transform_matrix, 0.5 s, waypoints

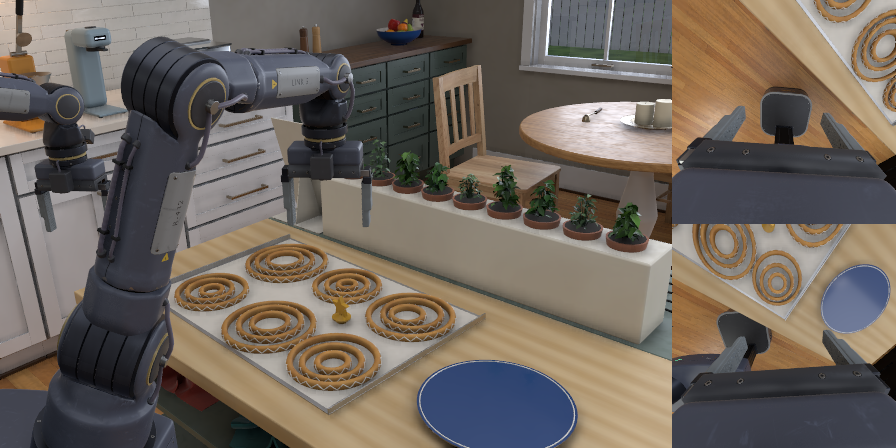R 374 -426 328, 0 0 -100, 0 -100 0, 110. L 444 49 276, 0 0 -100, 0 -100 0, 110. Base. Camera -633 -618 728, 91 16 -37, 16 -99 -4
right matrix: 1.000 0.000 -0.002 0.374 0.000 -1.000 0.002 -0.426 -0.002 -0.002 -1.000 0.328; gripper: 0.110
left matrix: 1.000 0.000 -0.002 0.444 0.000 -1.000 0.002 0.049 -0.002 -0.002 -1.000 0.276; gripper: 0.110
base: 0.000 0.000 0.000

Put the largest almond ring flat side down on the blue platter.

right matrix: 1.000 -0.001 -0.001 0.374 -0.001 -1.000 0.001 -0.426 -0.001 -0.001 -1.000 0.328
left matrix: 1.000 0.000 -0.001 0.444 0.000 -1.000 0.001 0.049 -0.001 -0.001 -1.000 0.275
base: 0.102 0.032 0.215
